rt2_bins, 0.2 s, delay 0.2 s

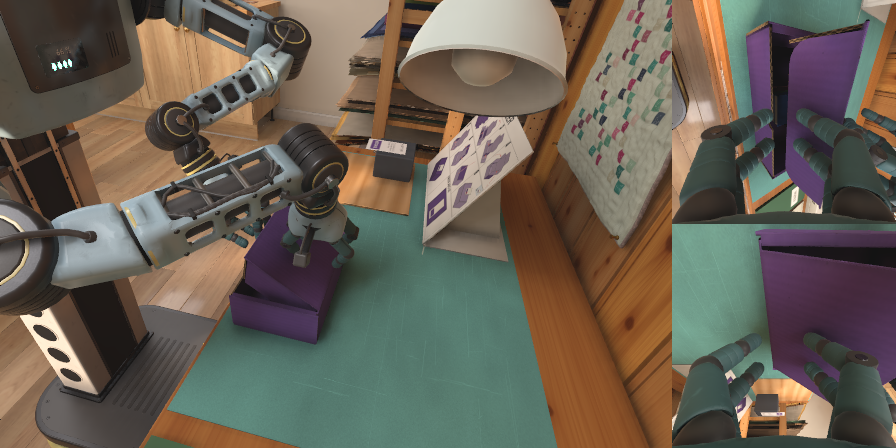R 494 -18 835, 0 37 -93, -100 -1 0, 43, tips 18 -31 131, 19 28 131, -19 31 131, -19 -31 131. L 361 10 819, 58 0 -82, 82 1 58, 23, tips 19 20 132, 19 -19 131, -19 -19 131, -19 19 131. Base. Camera 601 -494 1246, -14 79 -59, 97 22 7

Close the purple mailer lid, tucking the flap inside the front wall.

0 123 128 123 128 128 127 137 128 128 128 128 129 128 128 128 128 128 128 128 126 128 118 127 132 128 192 128 127 127 128 128 128 128 128 128 128 128 128 128 128 128
